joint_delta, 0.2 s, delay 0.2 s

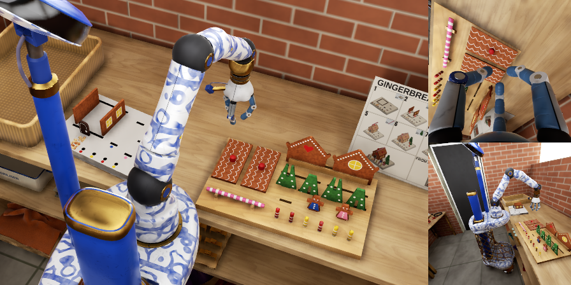R joints 13 27 4 100 -2 54 -6, 512 -80 1001, -3 1 -100, 100 -4 -3, 30, tips 0 -23 146, 19 12 146, -20 12 146. Torso joints 575. Base. Camera -738 -435 2216, 66 22 -72, 35 -94 3

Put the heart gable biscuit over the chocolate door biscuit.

R597558487382507554367501t500500500i500500500m500500500
